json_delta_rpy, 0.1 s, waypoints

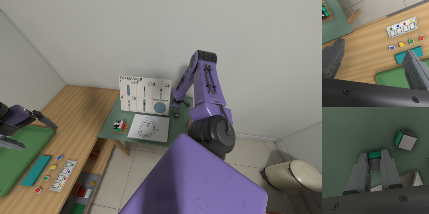R 346 -564 776, 0 0 -100, -23 97 0, 20. L 551 111 1153, 0 0 -100, 0 100 0, 94. Base. Head -50 52. Camera 98 -58 1530, 39 -47 -79, -77 -64 0

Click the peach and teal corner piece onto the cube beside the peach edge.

{"right": {"position": {"x": -0.4, "y": 2.0, "z": 6.8}, "rotation": {"roll": 0.0, "pitch": 0.2, "yaw": 0.5}, "grip": 0.00}, "left": {"position": {"x": 0.0, "y": 0.2, "z": 0.0}}, "head": {"pan": 0.1, "tilt": 0.1}}
